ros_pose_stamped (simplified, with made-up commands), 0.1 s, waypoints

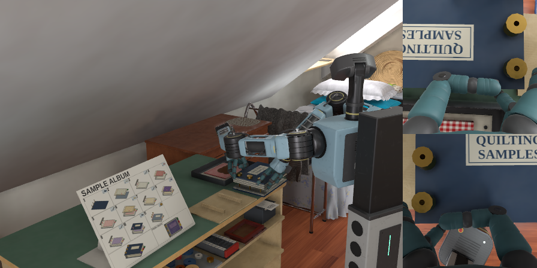R 384 150 50, 41 21 -89, 46 -89 0, 55, tips 18 -92 115, 19 -21 85, -19 38 131, -19 -38 130. L 511 217 51, -41 -21 -89, -47 88 0, 55, tips 18 92 115, 19 21 85, -19 -38 131, -19 38 131. Base. Camera -1188 1216 850, 87 -40 -29, -43 -90 -3
right_pose: {position: {x: 0.3837, y: 0.1501, z: 0.0496}, orientation: {x: -0.944, y: -0.230, z: -0.230, w: 0.056}}
right_gripper: {position: 0.0547}
right_thumb: {thumb_x: 0.0183, thumb_y: -0.0924, thumb_z: 0.1149}
right_index: {index_x: 0.0186, index_y: -0.0214, index_z: 0.0851}
right_middle: {middle_x: -0.0186, middle_y: 0.0380, middle_z: 0.1308}
right_ring: {ring_x: -0.0186, ring_y: -0.0376, ring_z: 0.1303}
left_pose: {position: {x: 0.5113, y: 0.2168, z: 0.0507}, orientation: {x: 0.233, y: -0.943, z: 0.056, w: 0.231}}
left_gripper: {position: 0.0545}
left_thumb: {thumb_x: 0.0182, thumb_y: 0.0921, thumb_z: 0.1148}
left_index: {index_x: 0.0186, index_y: 0.0214, index_z: 0.0849}
left_middle: {middle_x: -0.0186, middle_y: -0.0382, middle_z: 0.1312}
left_ring: {ring_x: -0.0186, ring_y: 0.0382, ring_z: 0.1309}
base: {forward: 0.0000, left: 0.0000, turn_left: 0.000}

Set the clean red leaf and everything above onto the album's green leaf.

right_pose: {position: {x: 0.3882, y: 0.1502, z: 0.0416}, orientation: {x: -0.943, y: -0.228, z: -0.235, w: 0.059}}
right_gripper: {position: 0.0553}
right_thumb: {thumb_x: 0.0183, thumb_y: -0.0923, thumb_z: 0.1150}
right_index: {index_x: 0.0186, index_y: -0.0215, index_z: 0.0848}
right_middle: {middle_x: -0.0186, middle_y: 0.0380, middle_z: 0.1310}
right_ring: {ring_x: -0.0186, ring_y: -0.0382, ring_z: 0.1310}
left_pose: {position: {x: 0.5077, y: 0.2140, z: 0.0407}, orientation: {x: 0.228, y: -0.943, z: 0.057, w: 0.237}}
left_gripper: {position: 0.0555}
left_thumb: {thumb_x: 0.0183, thumb_y: 0.0922, thumb_z: 0.1147}
left_index: {index_x: 0.0186, index_y: 0.0215, index_z: 0.0847}
left_middle: {middle_x: -0.0186, middle_y: -0.0381, middle_z: 0.1309}
left_ring: {ring_x: -0.0186, ring_y: 0.0385, ring_z: 0.1310}
base: {forward: 0.0003, left: -0.0009, turn_left: 0.000}
